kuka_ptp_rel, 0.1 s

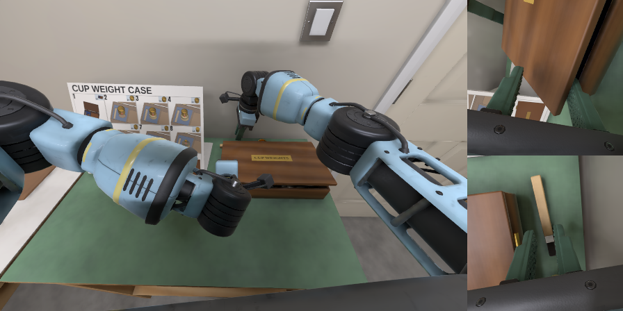R joints 111 2 -88 31 97 -78 -62, 689 -66 67, 5 24 -97, 100 -2 5, 21. L joints 124 9 -111 121 39 -88 26, 475 -16 100, 77 -7 -64, -64 6 -77, 51. Torso joints 417. Base. Camera 188 -6 484, 68 -6 -73, -8 -100 0

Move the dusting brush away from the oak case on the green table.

R: PTP_REL {A1 -0.95, A2 -0.53, A3 0.14, A4 -1.09, A5 -0.41, A6 0.73, A7 -0.71}
L: GRIP(50.4)
